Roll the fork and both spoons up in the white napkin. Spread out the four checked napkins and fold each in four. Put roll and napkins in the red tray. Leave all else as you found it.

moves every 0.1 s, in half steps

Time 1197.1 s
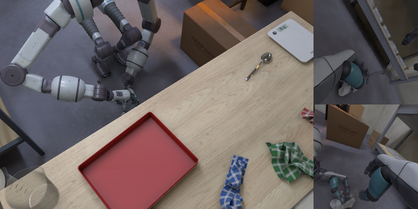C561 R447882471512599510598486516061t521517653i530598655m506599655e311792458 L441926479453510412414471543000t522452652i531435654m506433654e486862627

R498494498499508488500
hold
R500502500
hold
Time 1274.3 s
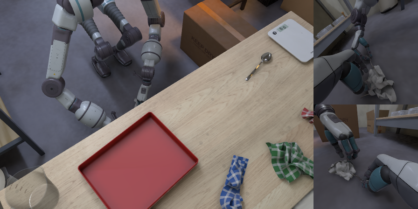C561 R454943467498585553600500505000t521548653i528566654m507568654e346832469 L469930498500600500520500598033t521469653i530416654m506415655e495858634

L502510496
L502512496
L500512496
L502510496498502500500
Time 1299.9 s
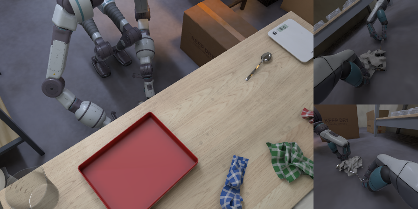C561 R454943467498585553600500505000t523549653i530566654m505569654e346832469 L481945514500600500469500595000t521453654i531436656m506446651e469857649

L506496499
L508490497500504498500
L508486497500504498500
L508488499500504500500
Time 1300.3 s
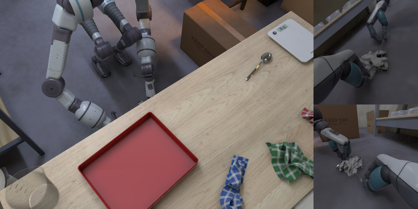C561 R453943467498585553600500505000t523549653i530566654m505568654e346832469 L482943513500600500471500596000t521453654i531436656m506446651e471857649

Rt502531486m501490495 L508492499500504500500
L504494498
hold
hold
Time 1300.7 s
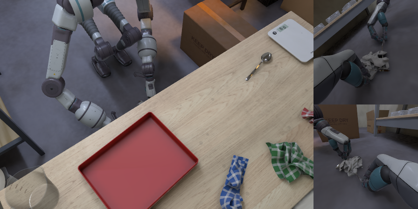C561 R453943467498585553600500505000t522550653i530566654m506569654e346832469 L483942513500600500473500596000t521453654i531436656m506446651e474856649

hold
hold
hold
hold
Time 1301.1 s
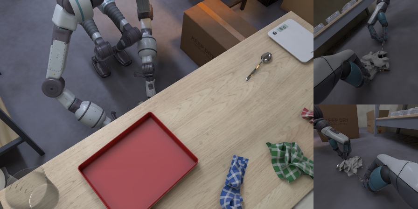C561 R453943467498585553600500505000t522550653i530566654m506569654e346832469 L483942513500600500473500596000t521453654i531436656m506446651e474856649

hold
hold
hold
Rt501530486m501489494 L507500495
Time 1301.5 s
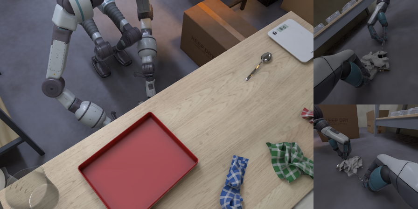C561 R453943467498585553600500505000t522550653i530566654m506569654e346832469 L483942513500600500473500596000t521453654i531436656m506446651e474856649

L513500491500502500500
L521500486500504500500
L524500484500504500500
L528498481500504500500
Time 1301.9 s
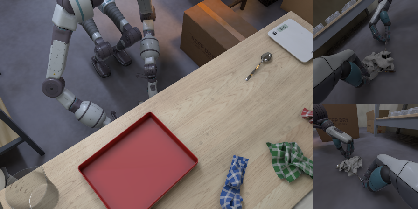C561 R453943467498585553600500505000t522549653i530566654m506568654e346832469 L487942510501600500475500597000t521453654i531436656m506446651e478857647

L528498479500506502500
L532498477
L532498479500504500500
L528498481500506500500
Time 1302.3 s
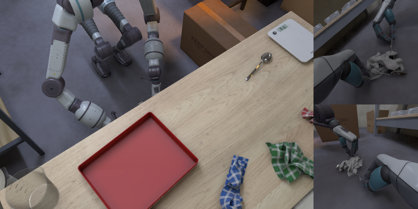C561 R453943467498585553600500505000t522549653i530566654m506568654e346832469 L494941505501600500479500598000t521453654i531436656m506446651e486858643

L524500482
L519500486500504500500
L515500491
L511498495
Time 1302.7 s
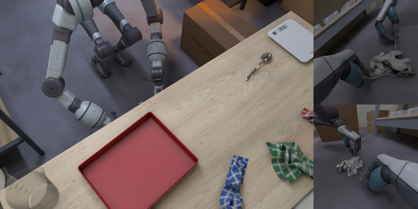C561 R453943467498585553600500505000t522549653i530566654m506568654e346832469 L498941503500600500481500598000t521453654i531435656m506446651e492858640

hold
hold
hold
hold
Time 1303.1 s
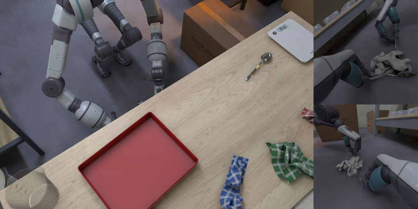C561 R453943467498585553600500505000t522549653i530566654m506568654e346832469 L498941503500600500481500598000t521453654i531435656m506446651e492858639

hold
L502500498
L504500496500502500500
L507500495
